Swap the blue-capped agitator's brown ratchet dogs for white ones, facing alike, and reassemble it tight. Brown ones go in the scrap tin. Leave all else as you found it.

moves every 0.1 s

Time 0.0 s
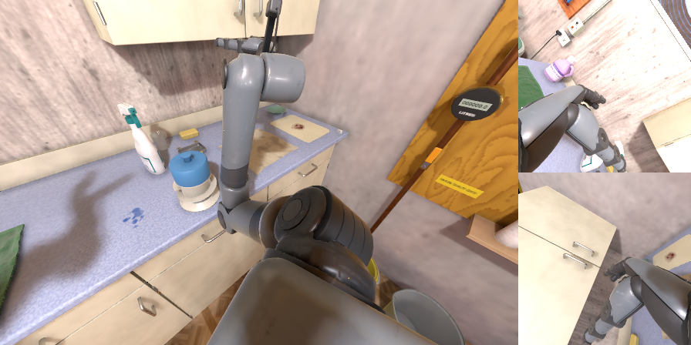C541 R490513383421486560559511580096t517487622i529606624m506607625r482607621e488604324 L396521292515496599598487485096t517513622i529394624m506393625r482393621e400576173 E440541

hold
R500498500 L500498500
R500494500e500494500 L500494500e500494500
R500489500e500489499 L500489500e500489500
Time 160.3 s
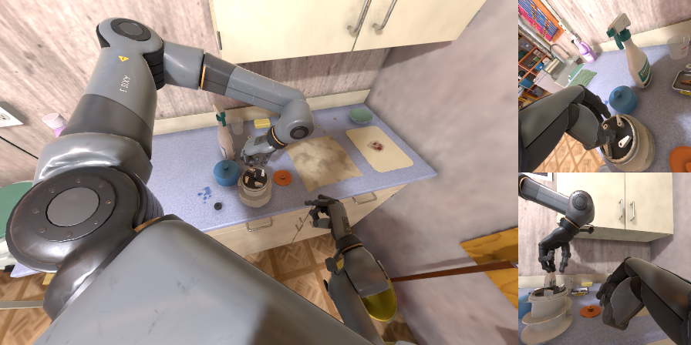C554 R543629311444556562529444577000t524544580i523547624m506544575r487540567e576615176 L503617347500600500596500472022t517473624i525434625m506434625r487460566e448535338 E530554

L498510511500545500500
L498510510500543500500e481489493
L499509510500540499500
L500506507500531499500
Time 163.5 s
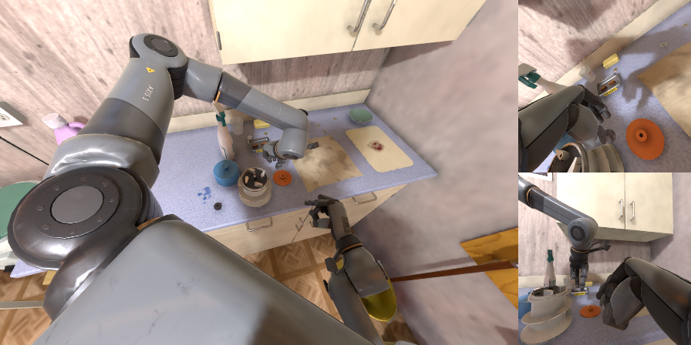C554 R543629311444556562529444577000t524544580i523547624m506544575r487540567e576615176 L522638362499600499542500409022t517473624i525434625m506434625r487460566e455541340 E530554

L520532511
L513523508
L506512504
hold
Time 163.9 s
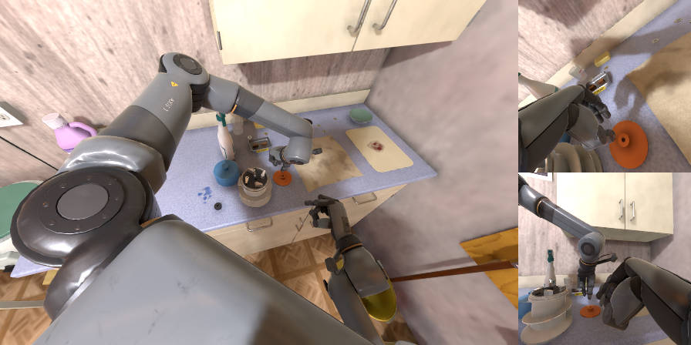C554 R543629311444556562529444577000t524544580i523547624m506544575r487540567e576615176 L527646365500600499542500409022t517473624i525434625m506434625r487460566e464549341 E530554

L500500500
hold
hold
L505506494501500500500t500502500i500498500m500498500
L511511488t500508500i501492500m500492500
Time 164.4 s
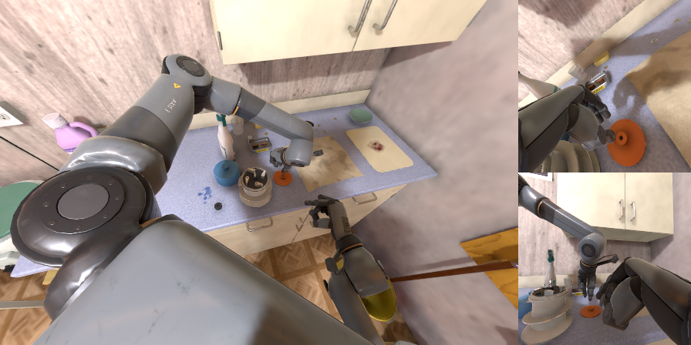C554 R543629311444556562529444577000t524544580i523547624m506544575r487540567e577615176 L529648363500600500542500409024t517474624i525433625m506433625r487460566e465549341 E530554

L510513489t500510500i501490500m500491500
L507512493
L502513497
L500513499
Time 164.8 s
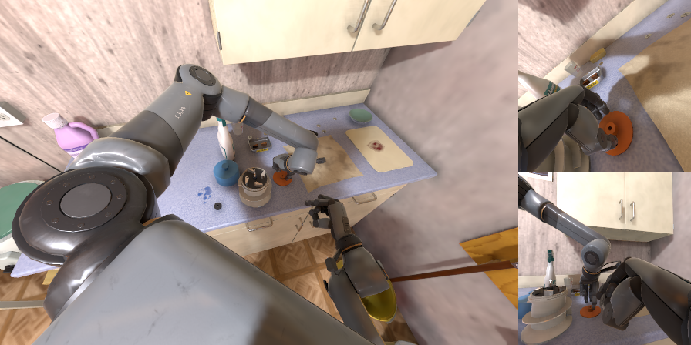C554 R543629311444556562529444577000t524544580i523547624m506544575r487540567e576615176 L531654361500600500542500409042t517482624i526424625m506425625r487460566e470554340 E530554

L499512500m500499500
L500511500
L500507499
hold
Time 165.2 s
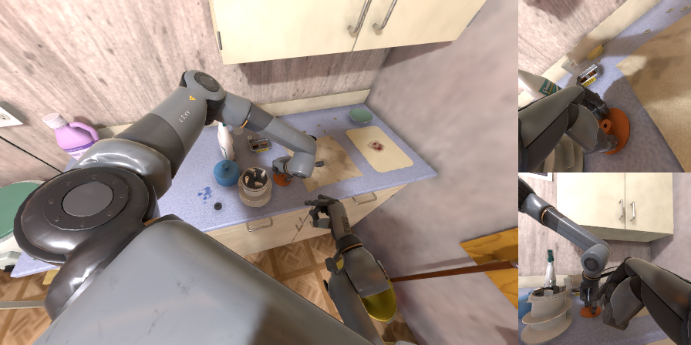C554 R543629311444556562529444577000t524544580i523547624m506544575r487540567e576615176 L531657361500600501542501409043t517483624i526424625m506424625r487460566e471556340 E530554

L500500500
hold
Lt500497500i500504500m500503500
Lt500494500i499507500m500505500
Lm500505500
Lt500495500i499507500m500505500
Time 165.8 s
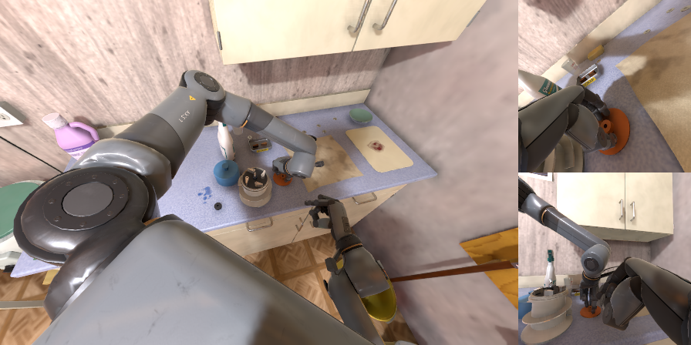C554 R543629311444556562529444577000t524544580i523547624m506544575r487540567e576615176 L531657361500600501542501409034t517479624i526429625m506428625r487460566e471556340 E530554

Lt500496500i499507500m500505500
Lt500496500i499507500m500505500
Lt499500500i499508499m500505500
Li499508499m500505500
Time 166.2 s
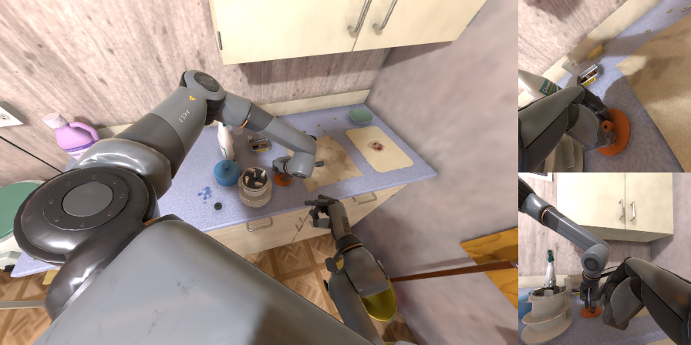C554 R543629311444556562529444577000t524544580i523547624m506544575r487540567e577615176 L531657361500600501542501409024t517475624i525437625m506434625r487460566e471556340 E530554

Lt500501500i499507500m500505500
Li500505500m500505500
Li499506500m500506500
Li500500499m500506500
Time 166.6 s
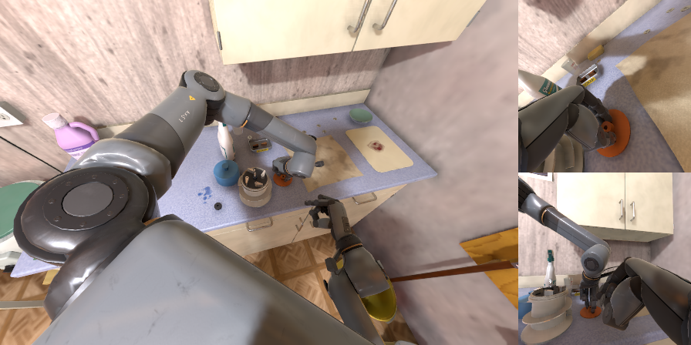C554 R543629311444556562529444577000t524544580i523547624m506544575r487540567e577615176 L531657361500600501542500409019t517477624i524443625m506440625r487460566e471556340 E530554

Lm500506500
Lm500506499
Lt500491498i500504499m500502498
Lt501484496i499508498m500504497r500500498
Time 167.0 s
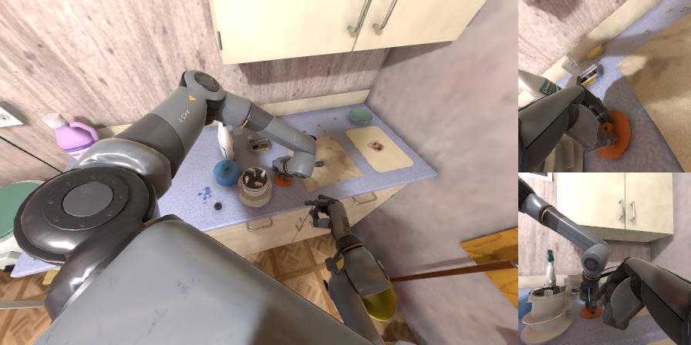C554 R543629311444556562529444577000t524544580i523547624m506544575r487540567e576615176 L531657361500600501542500409018t517478624i524443624m506444625r487460566e471556340 E530554

Lt501477494i499511497m500507496r500500497
Lm500509496
L500498500t502480495r500500497
L500488500t502486497i499507498m500507497r500500497
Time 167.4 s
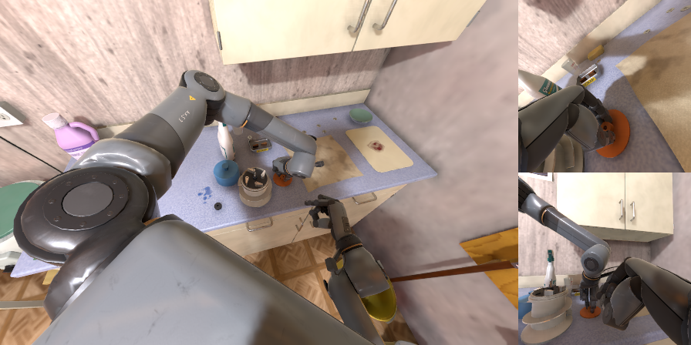C554 R543629311444556562529444577000t524544580i523547624m506544575r487540567e576615176 L531657361500600501542501409014t516475623i524445625m506443625r487460564e471556340 E530554

L500476500500499500500
L500467500500495500500r500500497
L499461500500489500500
L499451499500479500500t502485497i499508497r500499497
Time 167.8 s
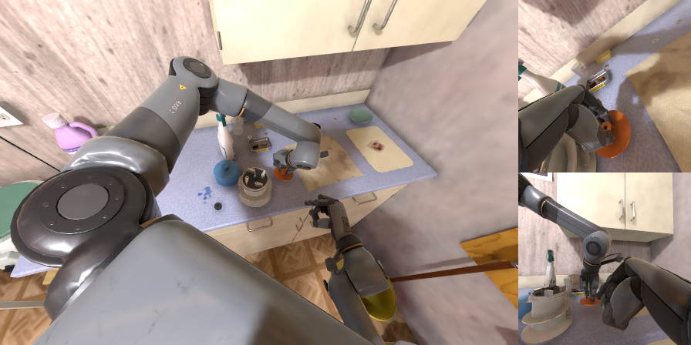C554 R543629311444556562529444577000t524544580i523547624m506544575r487540567e577615176 L531644361500600501550500413015t516475624i524445625m506443625r487459560e468549341 E530554

L496444497500469501500t502483496i499509496m500508496e502478499
L485445490500462501500t502481495i499510496m500509495r500499498e496479499
L472452481500458500500t503480495m500510495r500499498e486481499
L459466473499459500500e476482499
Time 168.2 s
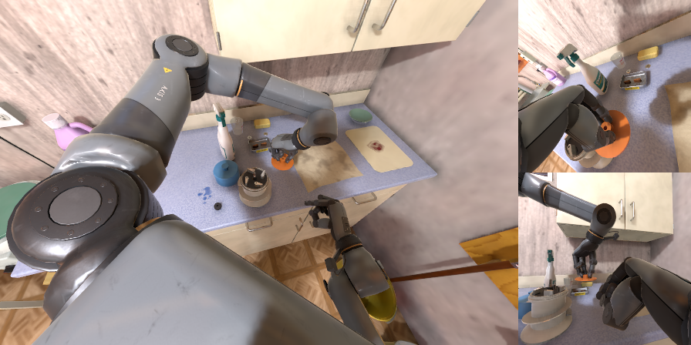C554 R543629311444556562529444577000t524544580i523547624m506544575r487540567e576615176 L524621356501600501587500450014t516475624i524445625m506443624r487458557e465540340 E530554

L451479467499462501500m500509496r500499499e471479497
L449487466499464501500e467483495
L453491468499467501500e462492494
L464493475499475501500
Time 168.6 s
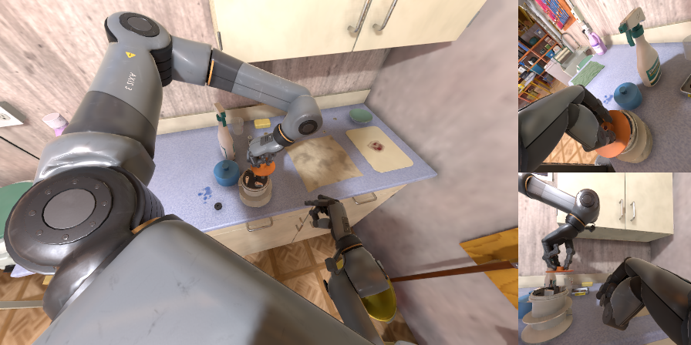C554 R543629311444556562529444577000t524544580i523547624m506544575r487540567e577615176 L504614343501600501600499501014t517475624i524445625m506443625r486457556e451533338 E530554

L475496483499483501500
L487499492499491501500
L496500497t502483495m500508496
Lt501486497i499508497m500507497
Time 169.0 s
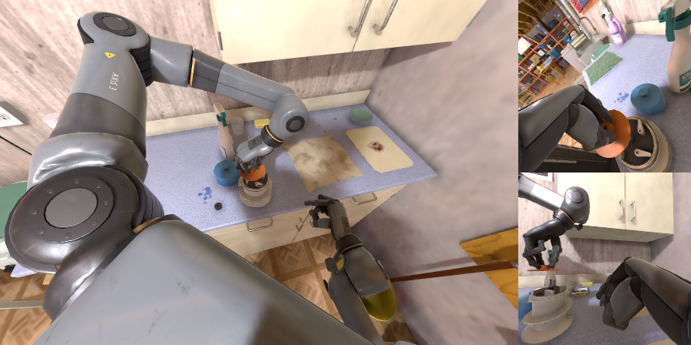C554 R543629311444556562529444577000t524544580i523547624m506544575r487540567e577615176 L497613338500600500599500516014t517475624i524445625m506443625r486457556e444533337 E530554

hold
hold
hold
L501506505
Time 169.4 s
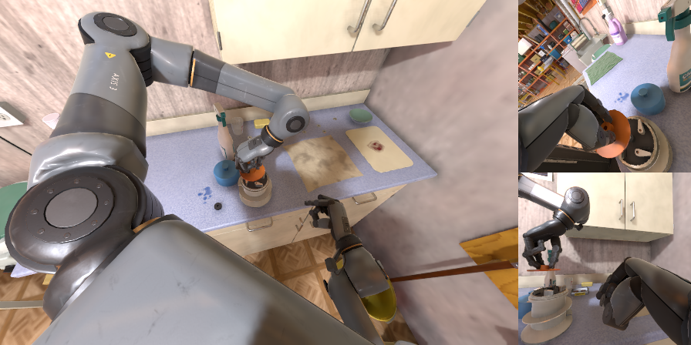C554 R543629311444556562529444577000t524544580i523547624m506544575r487540567e576615176 L497613338500600500599500516015t516475624i524445625m506443625r486457556e444533337 E530554

L503512509
L505515510
L504513509
L502507506
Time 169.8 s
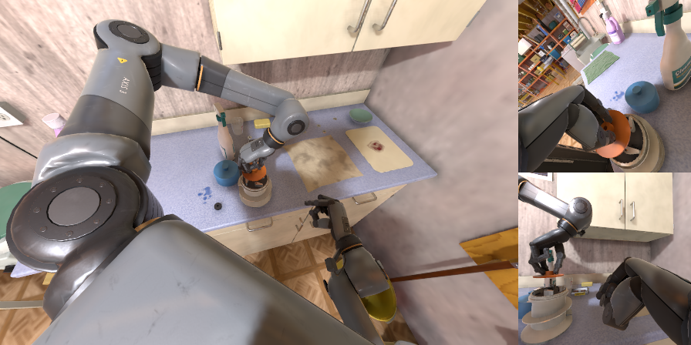C554 R543629311444556562529444577000t524544580i523547624m506544575r487540567e576615176 L499618341499600500599501516015t516475624i524445625m506443625r486457556e447536338 E530554

hold
hold
L500500499
hold
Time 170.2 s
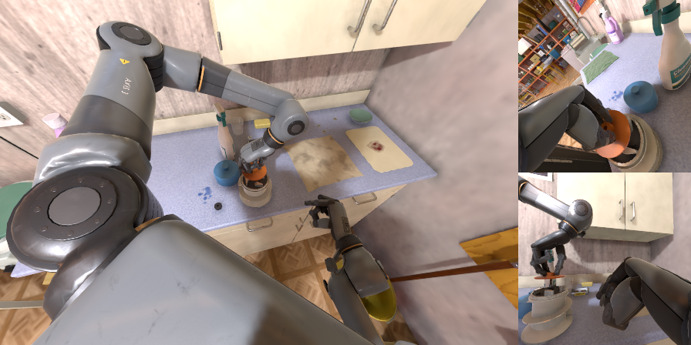C554 R543629311444556562529444577000t524544580i523547624m506544575r487540567e577615176 L499619343500600500599500516015t516475624i524445625m506443625r486457556e447537338 E530554

L500502500
L500504500
L500505500
L500505500
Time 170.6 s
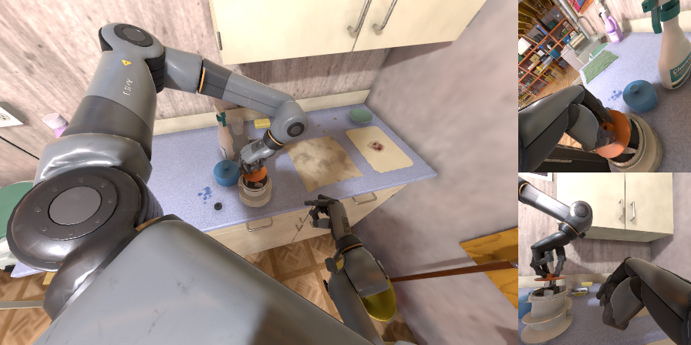C554 R543629311444556562529444577000t524544580i523547624m506544575r487540567e576615176 L499621343500600500599500516015t516475624i524445625m506443625r486457556e448537338 E530554

L500505500
L500505500
L500505500
L500505500
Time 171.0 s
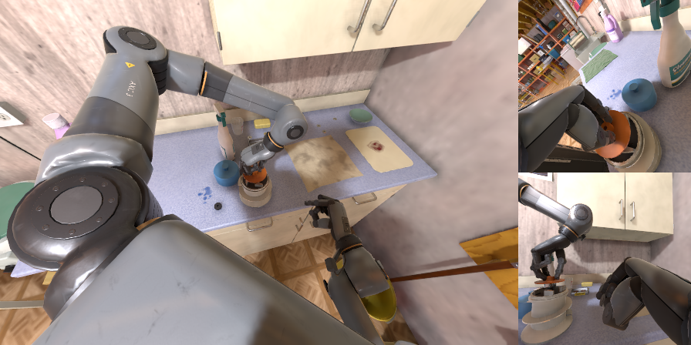C554 R543629311444556562529444577000t524544580i523547624m506544575r487540567e576615176 L499623343500600500599500516015t516475624i524445625m506443625r486457556e448538339 E530554

L500505500
L499505500t503485497i499508497m500506498
L499506500
L500506500
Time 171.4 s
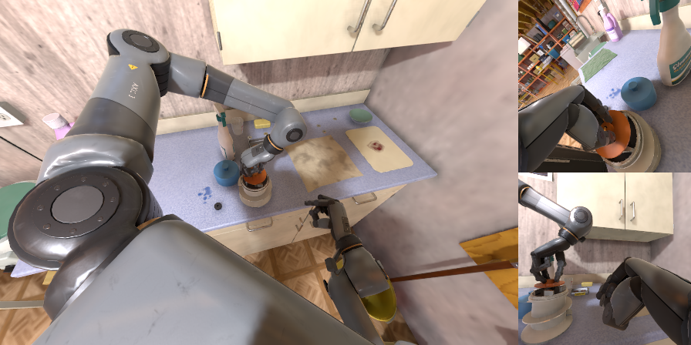C554 R543629311444556562529444577000t524544580i523547624m506544575r487540567e576615176 L499625343500600500599500516015t516475624i524445625m506443625r486457556e449539339 E530554

L500505500
L500505500
L500505500
L500505500
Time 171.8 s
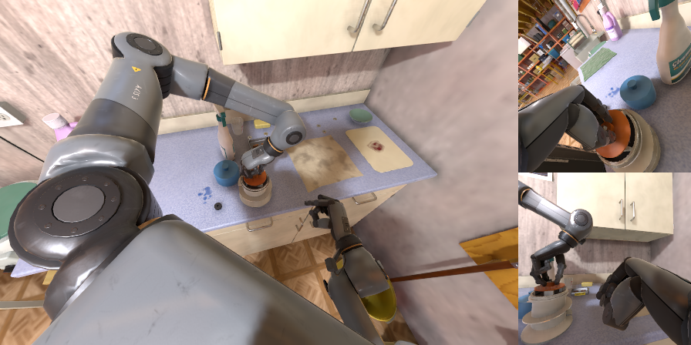C554 R543629311444556562529444577000t524544580i523547624m506544575r487540567e576615176 L499627342500600500599500516014t517475624i524445625m506443625r486457556e449540339 E530554

Lt503484496i499509497m500507497
L500500501t503482495i499510496m500507496
hold
Lt502482495
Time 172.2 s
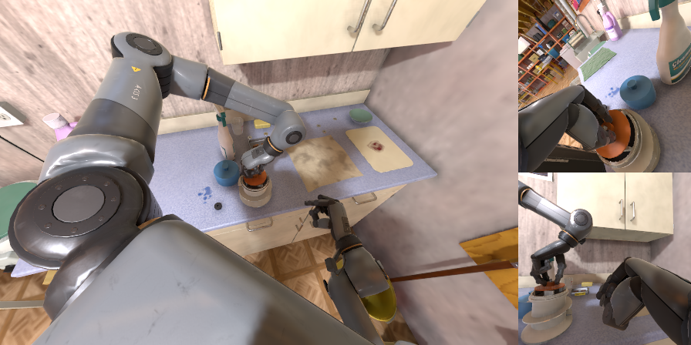C554 R543629312444556562529444577000t524544580i523547624m506544575r487540567e576615176 L499627343500600500599500516014t517475624i524445625m506443625r486457556e449540339 E530554

hold
hold
hold
L499500500500499500500t501491498i500505498m500504498
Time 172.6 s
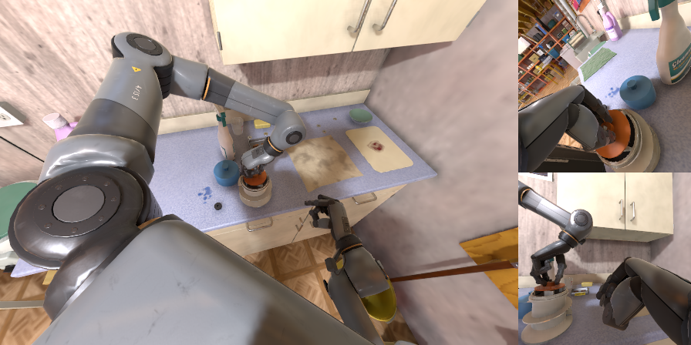C554 R543629311444556562529444577000t524544580i523547624m506544575r487540567e576615176 L499627343500600500599500516014t517475624i524446625m506443625r486457556e449540339 E530554

Lt501500500i500501500m500501500
L500500500500499500500t500501500i500499500m500499500
L500500500500498500500t500501500i500498500m500498500
L500500500500498500500t500501500i500497500m500497500
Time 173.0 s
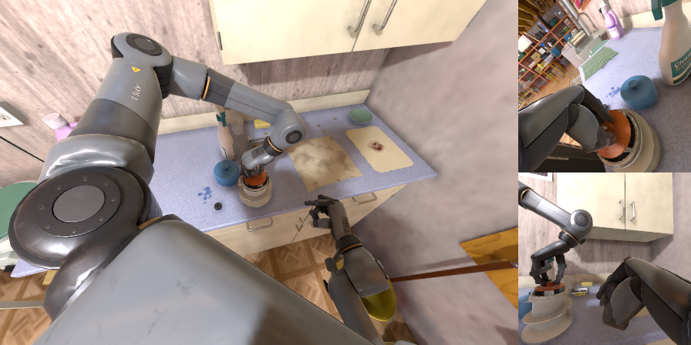C554 R543629311444556562529444577000t524544580i523547624m506544575r487540567e576615176 L499627343500600500598500518018t516478624i524444625m506442625r486457556e449541339 E530554

R499500501 L500498500t500502500i500497500m500497500
R491503504502497497500 L500489500t500506500i501487500m500489500r500501504
R482507509504494494500 L499479498500498500500t500510500i502482500m500484500r500501505
R472511514507491492500 L490475493500486500500i502483500m500485500r500500506
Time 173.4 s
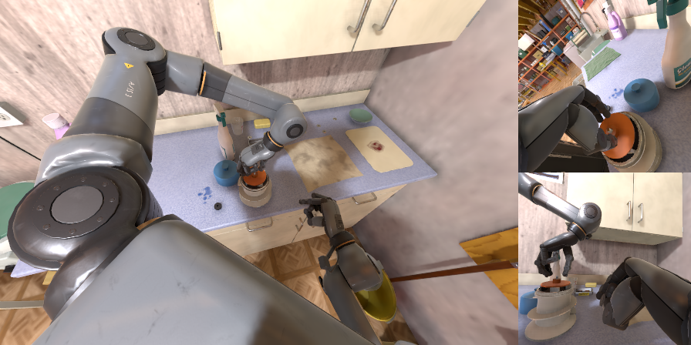C554 R538631314444556561521439576000t524544580i523547624m506544575r487540567e576616179 L498621342500600500597500523039t516484624i526430625m506429625r487458560e447539339 E530554

R464515518509488490500 L480478486500473500500t500504500r500501506
R460516520510487488500 L473489482500463500500t500499500r500501505
R462515519509488489500 L470502480500458500500t500497500r500502504
R471511514507491492500 L472513480499455500500r500501502
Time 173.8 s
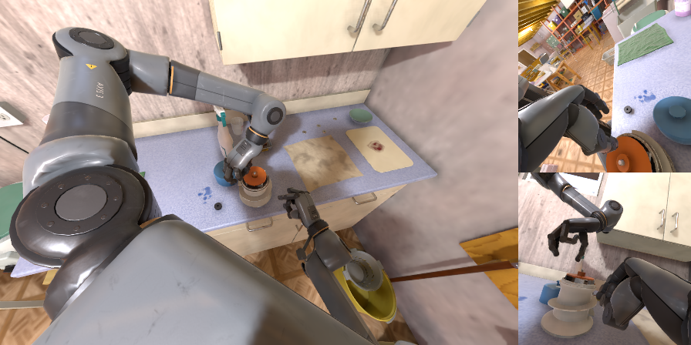C554 R523637321443557559500428569000t524544580i523547624m506544575r487540567e576621193 L489618335500600501576499565046t516486624i526423625m506423625r487459566e433537334 E530554

R482507509505493494500 L476521482499454500500e463503481
R491503504 L479528485499454501500e467504481
L482533487500455501500e471504481
L483535488500455500500
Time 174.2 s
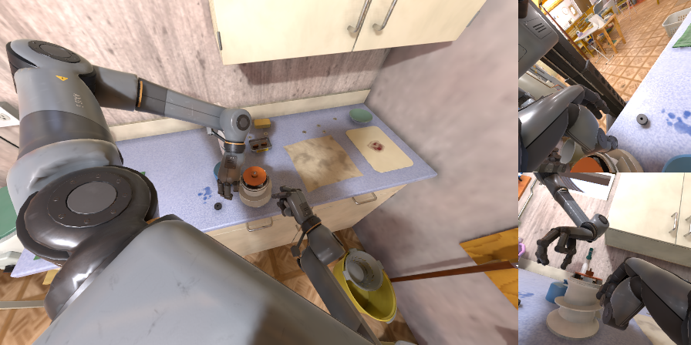C554 R518639324442557558491425566000t524544580i523547624m506544575r487540567e576622198 L478631328499600500509500600045t516484624i526423625m506423625r487460566e418539326 E530554

L483535488500455500500
R500500500 L483534488500457500500
L485531489501461500500
L488524492501470500500
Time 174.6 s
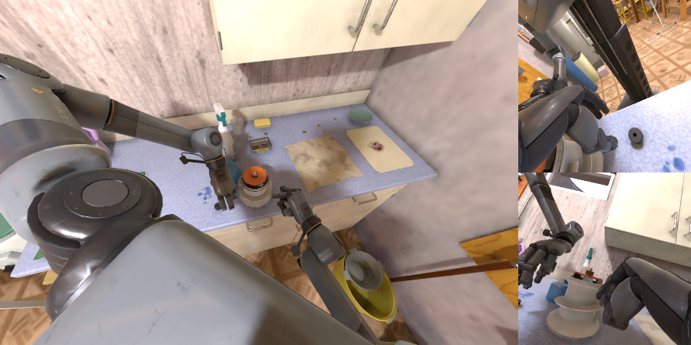C554 R518639324442558558491425566000t524544580i523547624m506544575r487540567e577622198 L473643324499600499455500589045t516484624i526423625m506423625r487460566e408540316 E530554

L492517494501480499500
L496509498501490499500
L498503499500497500500
hold
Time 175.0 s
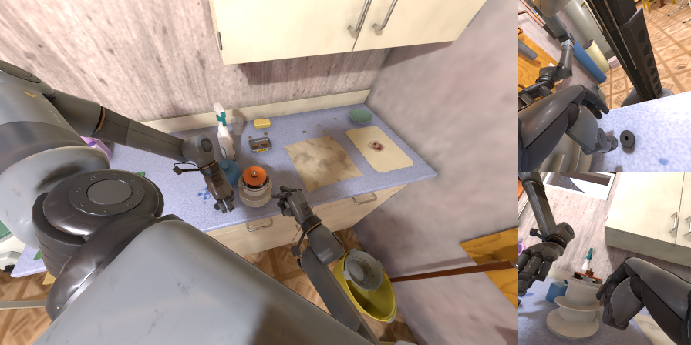C554 R518639324442558558491425566000t524544580i523547624m506544575r487540567e576622198 L470648323500600500439500579045t516484624i526423625m506423625r487460566e405539313 E530554

L500500500500500500500
hold
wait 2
R495504505 L490506502
R490509511 L481512504
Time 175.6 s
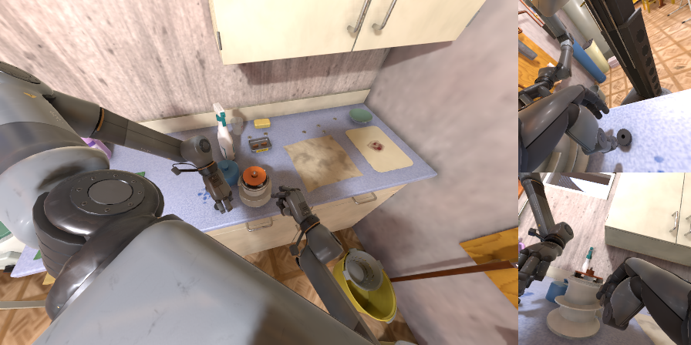C554 R516641325442557558492425566000t524544580i523547624m506544575r487540567e575622199 L467650323500600500439500579045t516484624i526423625m506423625r487460566e405539313 E530554

R487511513 L482516504
R487511512 L489518503
R492510508 L495519501
R497509504 L499517500
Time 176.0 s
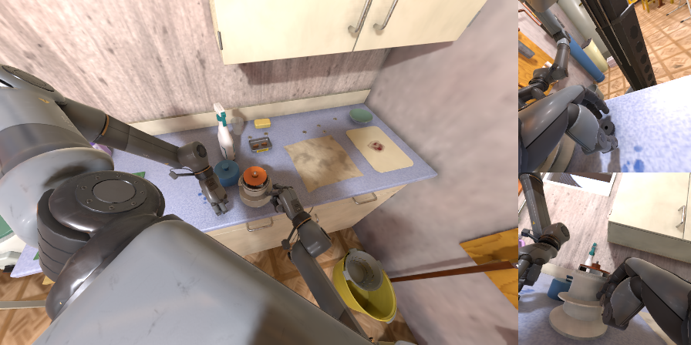C554 R512645329442558558491425566000t524544580i523547624m506544575r487540567e570624204 L464658324500600500439500579045t516484624i526423625m506423625r487460566e406542314 E530554

R499507501 L501510500
R500507500
R500507500
R499507501
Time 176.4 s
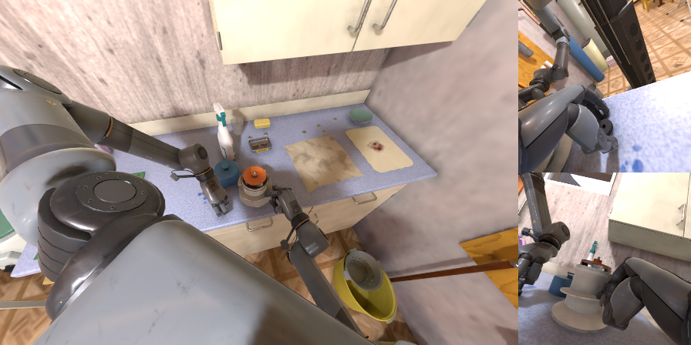C554 R512648330442557558491425566000t524544580i524548624m506544575r487540567e568625205 L464659324500600500439500579045t516484624i526423625m506423625r487460566e406544316 E530554

R500505501
Ri500499500
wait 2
Ri500498499
hold
L500501501
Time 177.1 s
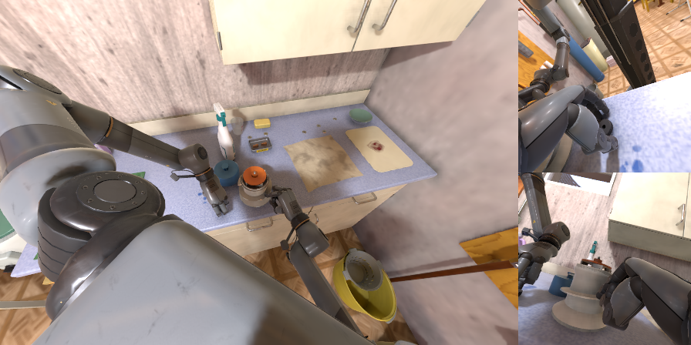C554 R512648330442557558492425565000t524543581i524548624m506544575r487540567e568625205 L464659324500600500439500579045t516484624i526423625m506423625r487460566e406544316 E530554

Ri500499500
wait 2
Ri500498499 Lt500494500i499506500m500505500
Ri500497499
Lm500505500
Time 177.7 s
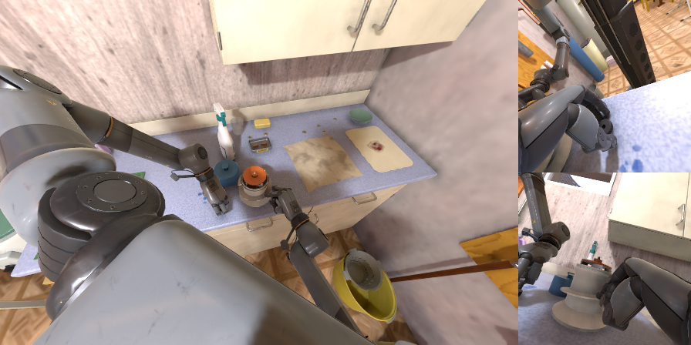C554 R512648330442557558492425565000t524544581i524548624m506544575r487540567e568625205 L463659324500600500439500579037t516481624i526428625m506427625r487460566e406544316 E530554

Ri500498499 Lt500494500i499506500m500505500
Ri500497499 L501501501i499506500m500505500
Lt500494500i499506500m500505500
Ri500498499 Lt500493500i499506500m500505500
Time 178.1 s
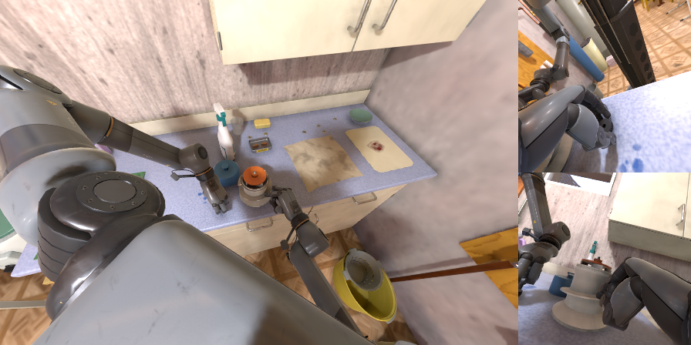C554 R512648330442557558492425565000t524544581i524548624m506544575r487540567e568625205 L464659325500600500439500579027t517477624i525434625m506433625r487460566e406544316 E530554

Ri500497499 Lt500493499i499506500m500505500
Lt500492499i499506500m500505500
Lt500497499i499507499m500500499
L500501500t501491498i500504498m500503498
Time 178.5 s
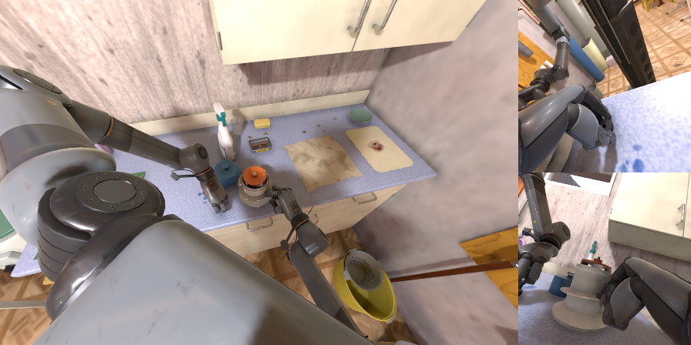C554 R512648330442557558492425565000t524544581i524548624m506544575r487540567e568625205 L464659325500600500439500579022t516475624i525439625m506435625r487460566e406544316 E530554

Lt502483496i499507497m500507497r500500497
Lt502480495i499507497m500508497
Ri500496498 Lt502483496m500507498r500500497
L500495500t502482495m500508497r500500497
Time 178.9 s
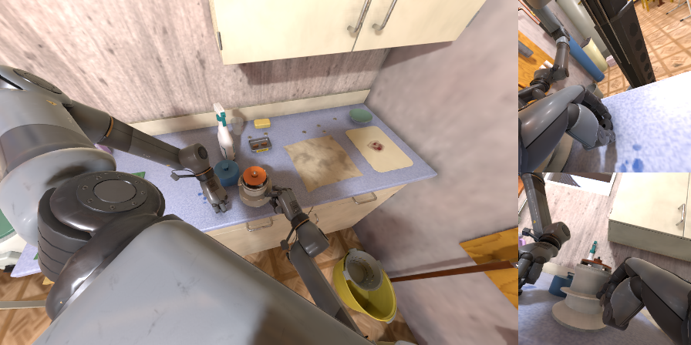C554 R512648330442557558492425565000t524544581i524548624m506544575r487540567e568625205 L464659324500600500439500579020t517473624i525439625m506435624r487460563e406544316 E530554

L501485500t501485496i499506498m500507498r500500497
Ri500498499 L504475502500497499500r500500497
Ri500499500 L508468504500494499500r500500497
L515463508500487500500i499507498
